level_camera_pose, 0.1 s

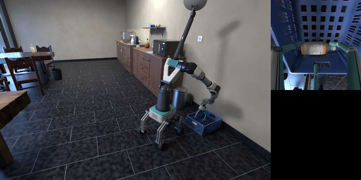R 912 1165 1657, -20 97 -11, -1 -11 -99, 114, tips 0 -64 200, 55 32 200, -55 32 200. Base. Camera 1314, 0 40 92, 100 -1 0
R728791664480597489499489401114t500500500i500500500m500500500 B500500500

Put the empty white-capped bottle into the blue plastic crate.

R729795665481598490499489401115
